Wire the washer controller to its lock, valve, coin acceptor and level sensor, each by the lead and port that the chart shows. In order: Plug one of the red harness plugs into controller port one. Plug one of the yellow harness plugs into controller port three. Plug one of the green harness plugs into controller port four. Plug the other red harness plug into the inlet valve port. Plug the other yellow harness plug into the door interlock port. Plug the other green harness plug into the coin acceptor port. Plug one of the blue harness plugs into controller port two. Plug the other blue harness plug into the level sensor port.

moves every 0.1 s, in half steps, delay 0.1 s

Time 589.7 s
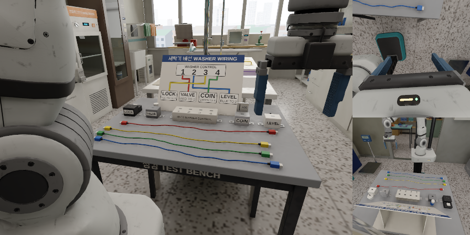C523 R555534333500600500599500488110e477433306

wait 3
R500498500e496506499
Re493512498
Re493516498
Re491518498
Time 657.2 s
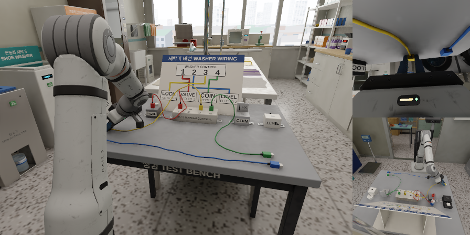C523 R427590436434570526463500407017e462503340

hold
hold
R500486500501498496500
R500470500504494491500
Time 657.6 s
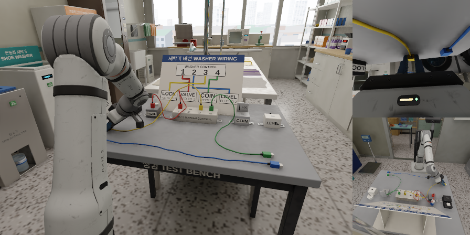C523 R427590436434570526463501407017e462503340

R502456501508488485500
R504454501511482478500
R505452503512478474500
R505454505513478472500
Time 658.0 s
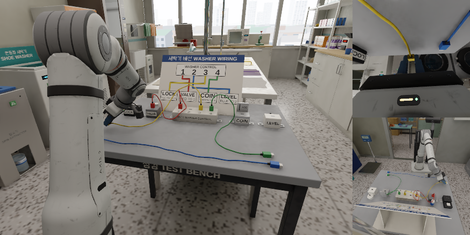C523 R427582436440576525472509404017e461502336

R505454505513478472500
R505452505512478474500
R505454505512478474500
R504456507512478474500
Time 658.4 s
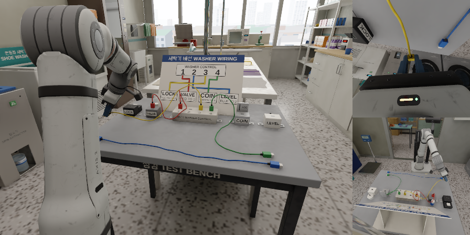C523 R428572437452584524491522403017e459501333

R506454509514478474500
R507454511514478474500
R508454514513476472500
R509456518513478472500
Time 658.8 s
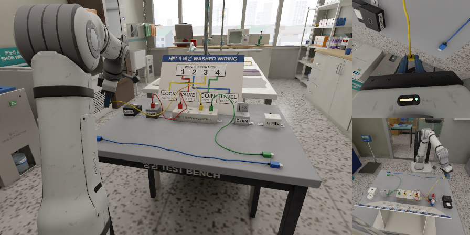C523 R430563439465590526512532406017e458500332

R511460526512478474500
R514464529512478474500
R516472537514478474500
R515474540513478472500
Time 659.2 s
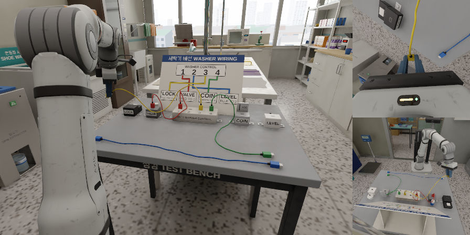C523 R432554444478593529534535413017e456502335

R516480545513478472500
R517486547514478474500
R519492547514478474500
R517496549514478474500
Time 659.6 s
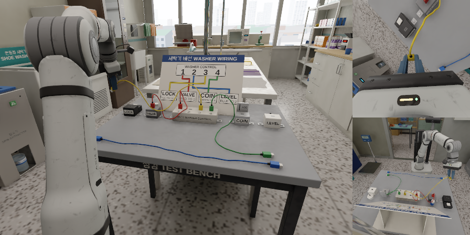C523 R436550454492593536555535424017e454504341

R517500549514478474500
R517504549513478472500
R517510547513478472500
R516516545514478474500
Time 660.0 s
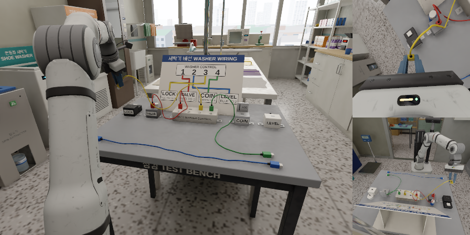C523 R439549464503589545573529438017e453507347

R515522541514478474500
R514528536514478474500
R512536530514478474500
R510538522514478474500
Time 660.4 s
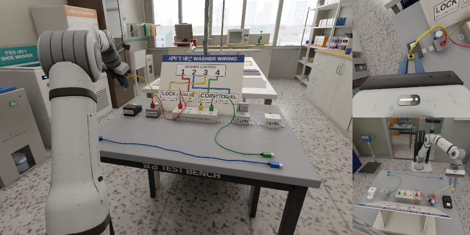C523 R442554473512583555587518453017e452509350

R506540515513478472500
R503542510512478474500
R502542506509484481500
R501536502507490488500
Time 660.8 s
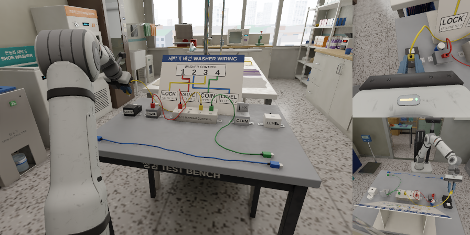C523 R443563477517574565595504470017e451508349

R500522500
hold
hold
R500500500
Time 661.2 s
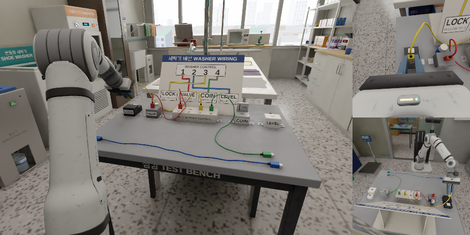C523 R444568478518571568597500474017e451508348

R500502500
R500512500
R498522501
R498524501
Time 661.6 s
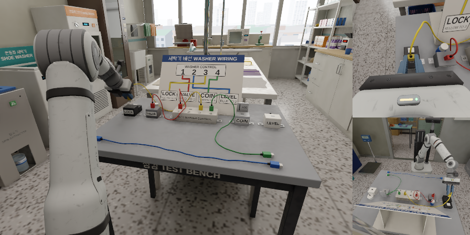C523 R444570478518571568597500474017e451508349

R500520500
R501516498
R500514500
R500510500
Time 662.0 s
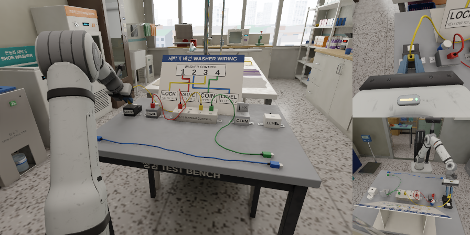C523 R443574478518571568597500474017e450509349

R500510500
R500512500
R500516500
R500518500
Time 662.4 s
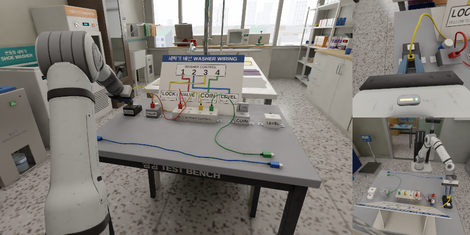C523 R443576478518571568597500474017e450509350

R500522500
R500522500
R501524502496500499500
hold
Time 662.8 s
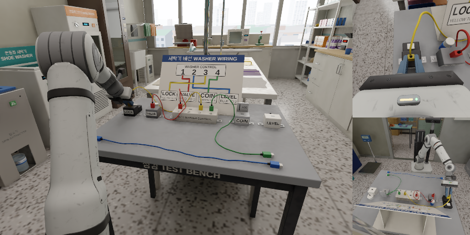C523 R443577478519570569597500474017e450509350

hold
R502506499
R500498500
hold
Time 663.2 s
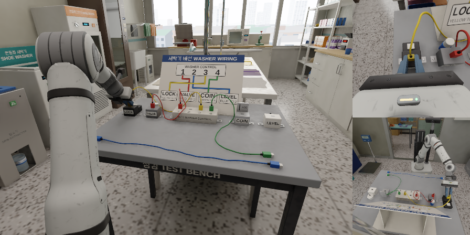C523 R443577478519570569597499474017e450509350

hold
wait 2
R502496499
hold
hold
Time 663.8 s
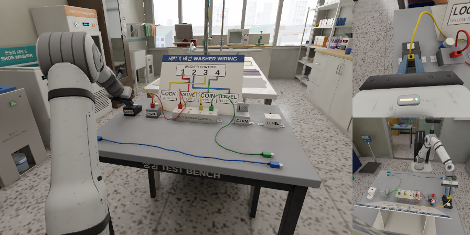C523 R443577478518571568597499474017e450509350

hold
R500498500500500500519
hold
hold
hold
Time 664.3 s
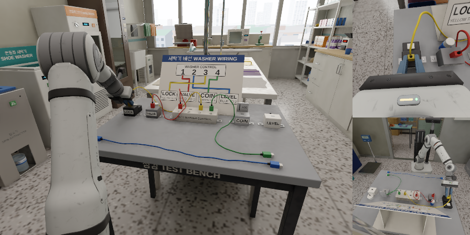C523 R443577478518571568597500474023e450509350

hold
hold
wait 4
R500502500
hold
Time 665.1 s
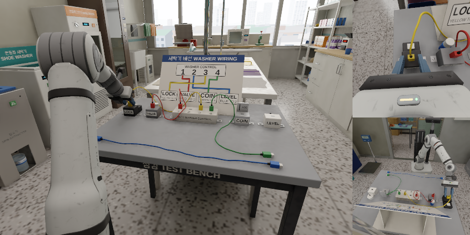C523 R443577478518571568597499474036e450509350

hold
hold
R498482484
R496464468
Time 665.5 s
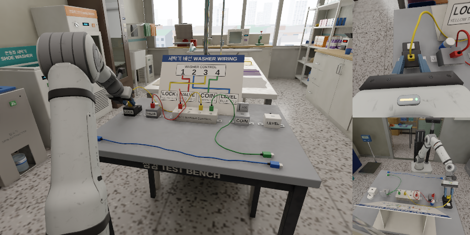C523 R443577478518571568597499474036e450509351

R499442451495494495500
R510432445487488491500
R529422445482482488500
R544424449477478485500
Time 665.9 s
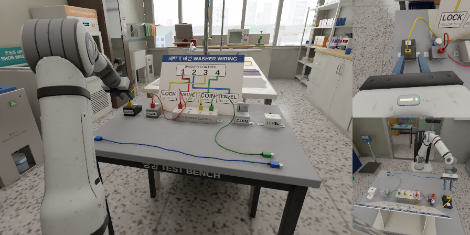C523 R445565467518574565598494480036e452504341

R561434448473478484500
R571446448473478483500
R578460444474476482500
R584474442475476484500
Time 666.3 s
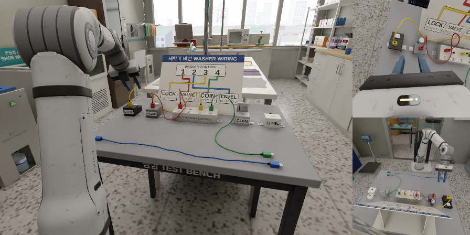C523 R458551456518583553598480499036e457501333

R587486439475478484500
R589496439474478482500
R589500437474478482500
R589502437473478483500
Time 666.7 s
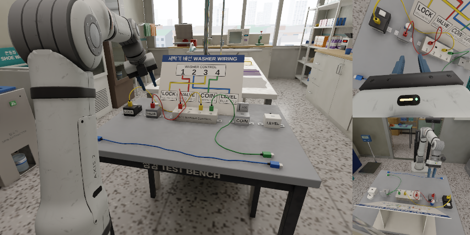C523 R477549444520589541593469521036e461499327

R591502438473478483500
R591502438474478482500
R591502438474478482500
R591502438474478482500
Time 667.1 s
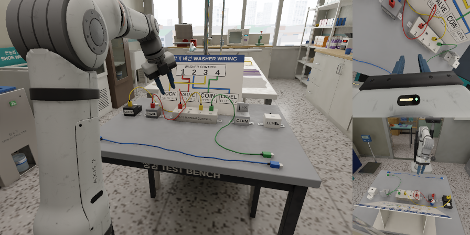C523 R496549431526592528583464542036e464498323

R591500438474478482500
R591498436474478482500
R591500438474478482500
R592500440474478482500
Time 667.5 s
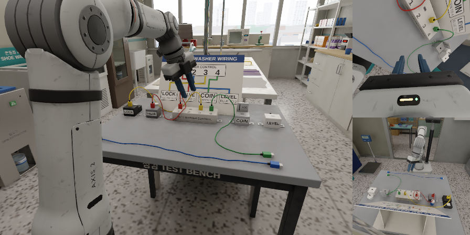C523 R518549416535592515568464564036e467497320

R591500438474476482500
R591498438474476482500
R592498440474478482500
R592498440474478482500
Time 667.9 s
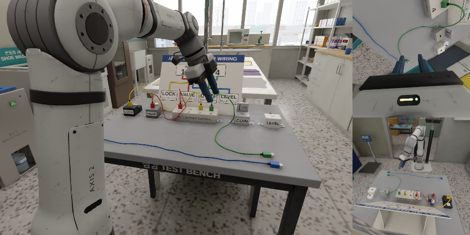C523 R535549405544590506553469579036e469497318

R592498440474478482500
R592498440474478482500
R592504442474476480500
R590514443474476480500
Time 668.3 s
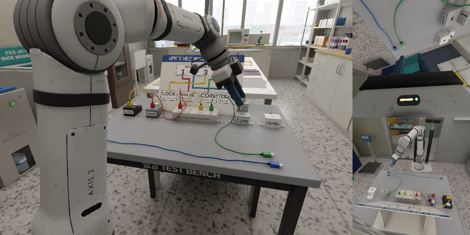C523 R557549391556583497533481592036e471497316

R579536448474478482500
R565558458476478481500
R545580473476478481500
R525588487477480485500
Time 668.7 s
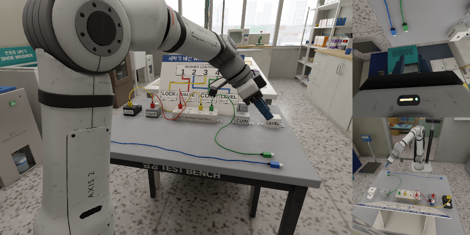C523 R571558382566575494518493598036e473497316

R510580497487486491500
R502560499
R498532501499500498500
hold
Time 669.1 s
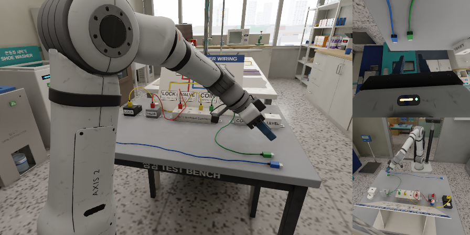C523 R573573381570571493509500600036e476498318

hold
hold
R500518500
R500538500500502500500
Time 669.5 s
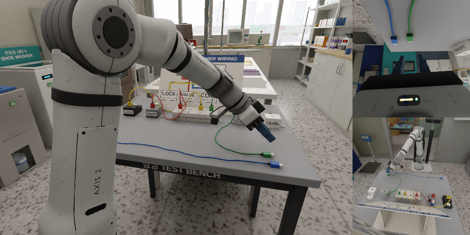C523 R573574382571570493510500600036e476498319

R500554500500504500500
R500560500500506500500
R500552500
R500538500
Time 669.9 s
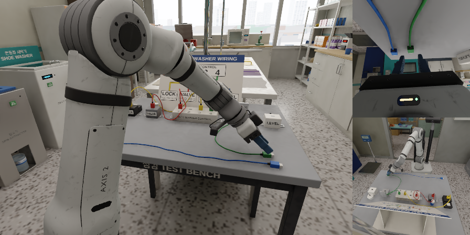C523 R573585382570570491513500599036e479500323

R498524499
R500516500
hold
R500502500
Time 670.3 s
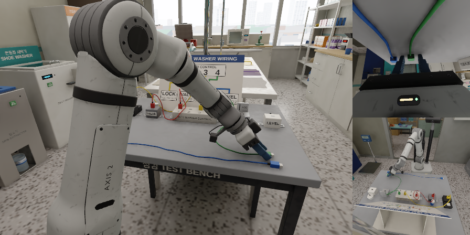C523 R573590382570570491513500599036e481501325

R500502500500500500464
hold
hold
hold
hold
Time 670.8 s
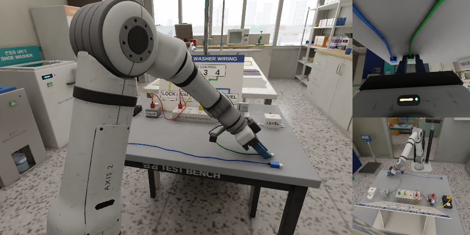C523 R573590382570570491513500599018e481501326

hold
hold
hold
R500486500502502501500
R500468500507506504500
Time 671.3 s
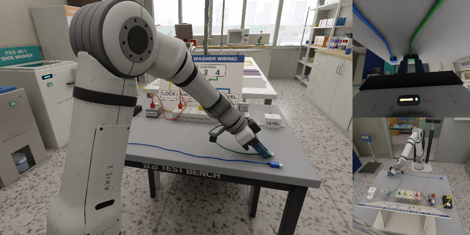C523 R573590382570570491513500599017e481501326

R501452502515512508500
R499446504520518513500
R496446509525522516500
R496446509525524516500
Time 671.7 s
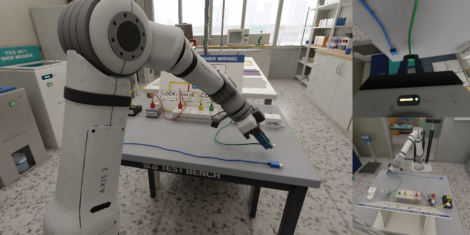C523 R572580383564577492523490597017e479500322

R497446511525522516500
R497446513525522516500
R498446515525522516500
R498446515525522516500
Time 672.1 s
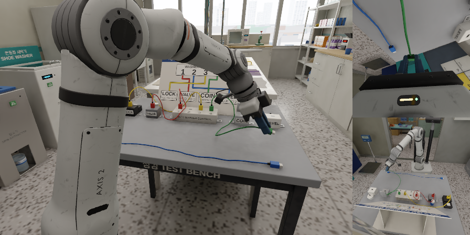C523 R571568385553585498541477588017e478499320

R497448519525522516500
R499450525527522517500
R501456533526522518500
R500458539525522516500
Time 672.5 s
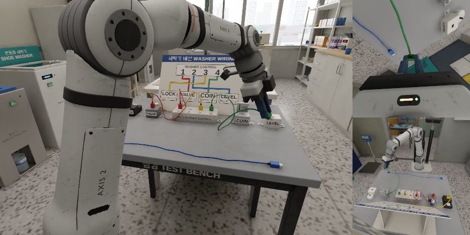C523 R571557390542591507558468574017e480499320

R499466550525522514500
R500474554525522516500
R501482558525522516500
R501488558527522516500
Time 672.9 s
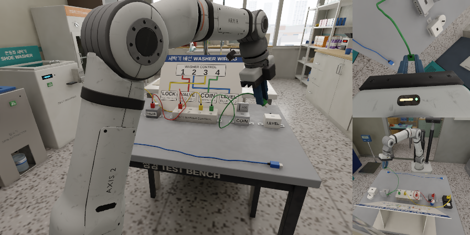C523 R571551400532593517574464557017e485501324

R502492560527522516500
R502496562527522516500
R502498562525522516500
R502498560525522516500
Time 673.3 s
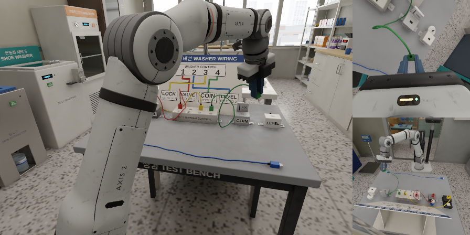C523 R571549413525592529586465537017e490504330

R502498562527522516500
R502502562527522516500
R502504560525522516500
R503510557526522518500
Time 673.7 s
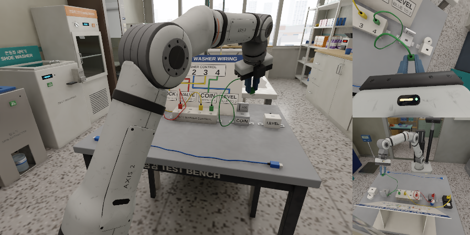C523 R570549426520588543594471516017e494508335

R503516557527524516500
R503524551527524516500
R501532543527522516500
R501542535525522516500
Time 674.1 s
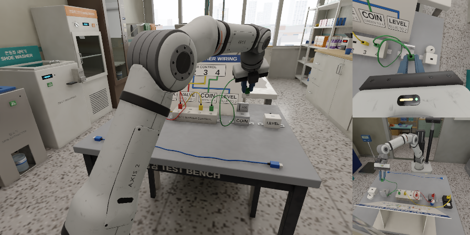C523 R571554438518581555598482495017e496510338

R500548525525522516500
R500550516525520514500
R502546506520516511500
R502538501512510507500
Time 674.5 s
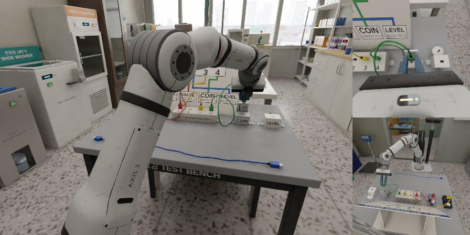C523 R571565443518572567597497477017e496510337

R502522499505506503500
R500508500
hold
hold
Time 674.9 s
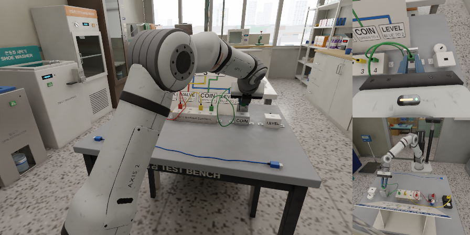C523 R571568443519571568597499474017e496510337

R500512500
R500522500
R500526500
R500520500
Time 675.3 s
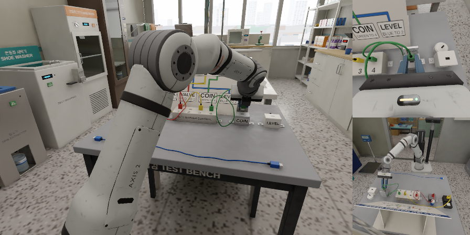C523 R571571443519571568597499474017e497510338

R500516500500498500500
R500514500
R499512498
R500510500
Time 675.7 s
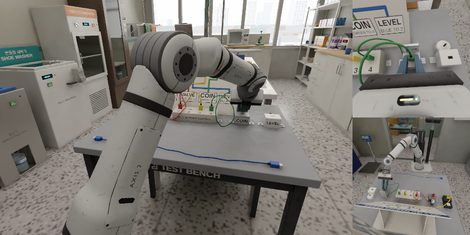C523 R571575443518571568597499475017e497511338

R500512500
R500516500
R500518500
R500520500
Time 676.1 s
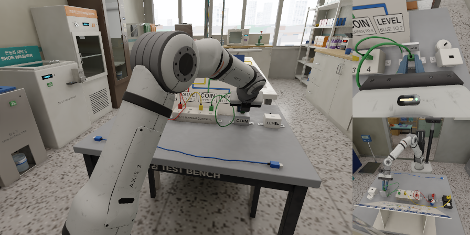C523 R571576443519570569597499475017e498511338

R500522500
R500524500
hold
hold
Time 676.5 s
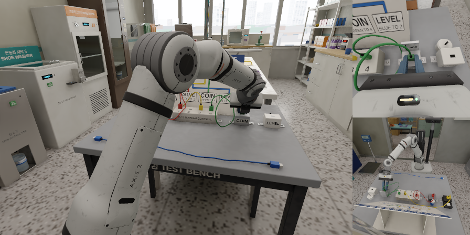C523 R571577443519569570597499475017e498511339

hold
R500506500
R500498500
hold
hold
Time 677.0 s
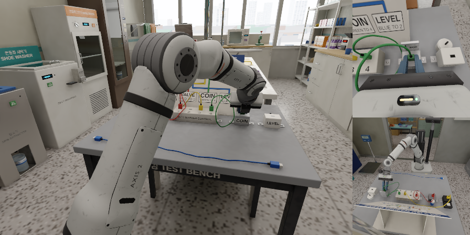C523 R571577443518571569597499475017e498511339

hold
hold
R500496500
hold
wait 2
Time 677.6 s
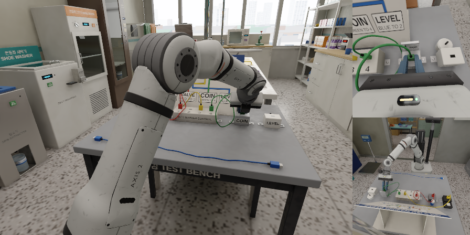C523 R571577443518571568597499475017e498511339

R500498500502500499519
hold
hold
hold
hold
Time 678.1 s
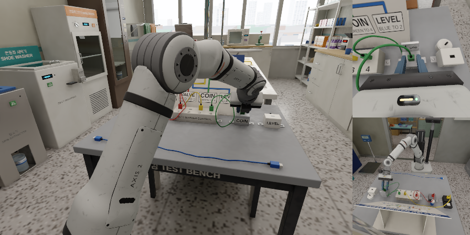C523 R571577443518570569597499475032e498511339

hold
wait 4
R500502500
hold
hold
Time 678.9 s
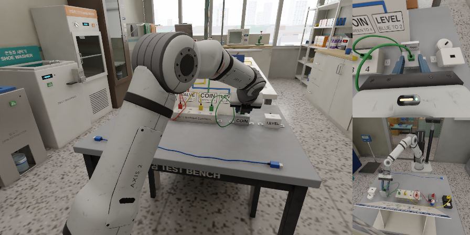C523 R571577443518570569597499475036e498511339

hold
R494482485
R487464468498502501500
R473440455496506507500
R461430457492512515500
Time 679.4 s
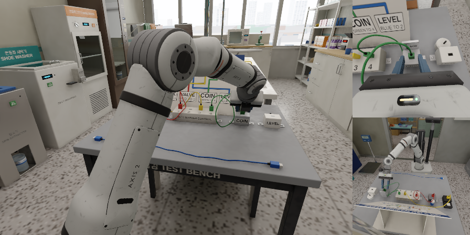C523 R570574440518571568597499475036e496509336

R447422466489518522500
R436424478486520526500
R426434485485522529500
R414446488483522529500
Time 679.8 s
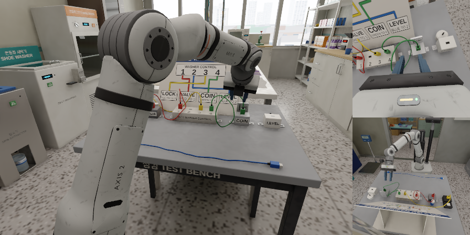C523 R560558432515578561592511463036e487503329

R404462489483522529500
R397476488485522529500
R393490487485522529500
R391498488485522529500
